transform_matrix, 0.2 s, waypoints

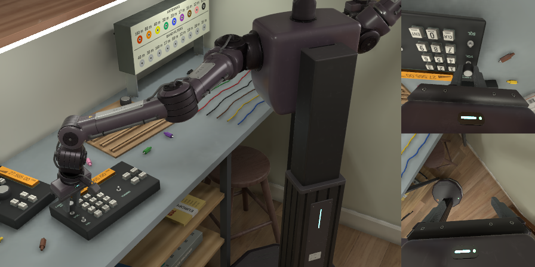R 325 -393 330, 0 0 -100, 0 -100 0, 110. L -27 770 77, 23 14 -96, -53 85 0, 24. Base. Camera -1244 736 1038, 81 -25 -53, -31 -95 -3
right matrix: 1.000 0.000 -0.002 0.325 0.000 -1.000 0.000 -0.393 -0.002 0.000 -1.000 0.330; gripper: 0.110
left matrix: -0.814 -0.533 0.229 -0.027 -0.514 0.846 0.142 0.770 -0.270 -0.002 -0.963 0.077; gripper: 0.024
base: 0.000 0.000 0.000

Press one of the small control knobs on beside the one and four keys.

right matrix: 1.000 0.000 -0.002 0.326 0.000 -1.000 0.001 -0.394 -0.002 -0.001 -1.000 0.329
left matrix: -0.814 -0.533 0.229 -0.028 -0.514 0.846 0.143 0.770 -0.270 -0.001 -0.963 0.071; gripper: 0.000
